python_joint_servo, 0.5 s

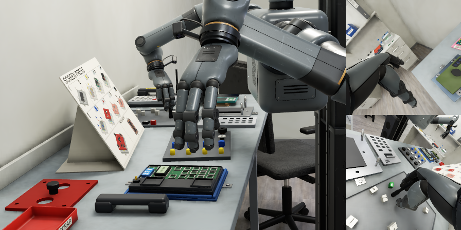R joints 86 101 -112 84 144 -85 -124, 386 -522 55, -1 0 -100, -30 96 0, 34, tips 17 21 124, 26 72 125, 6 72 125, -13 40 67. L joints -42 61 64 134 53 -105 61, 283 597 248, -2 2 -100, -39 -92 -1, 96, tips 17 13 122, 29 -106 123, 6 -107 125, -18 -107 121. Torso joints 639. Base. Camera 297 1381 460, 4 -97 -23, -100 -2 -6
right.servo_j([1.501, 1.759, -1.954, 1.460, 2.518, -1.488, -2.166])
right.gripper.move(0.034)
right.move_thumb(0.017, 0.021, 0.124)
right.move_index(0.026, 0.072, 0.125)
right.move_middle(0.006, 0.072, 0.125)
right.move_ring(-0.013, 0.040, 0.067)
left.servo_j([-0.736, 1.056, 1.117, 2.336, 0.918, -1.832, 1.073])
left.gripper.move(0.096)
left.move_thumb(0.017, 0.013, 0.122)
left.move_index(0.029, -0.106, 0.123)
left.move_middle(0.006, -0.107, 0.125)
left.move_ring(-0.018, -0.107, 0.121)
torso.move(0.639)
base.move(0.000, 0.000, 0.000)

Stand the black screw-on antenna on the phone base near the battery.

right.servo_j([1.467, 1.769, -1.962, 1.478, 2.519, -1.457, -2.195])
right.gripper.move(0.023)
right.move_thumb(0.017, 0.028, 0.123)
right.move_index(0.026, 0.067, 0.125)
right.move_middle(0.006, 0.067, 0.125)
left.servo_j([-0.737, 1.054, 1.118, 2.337, 0.918, -1.832, 1.072])
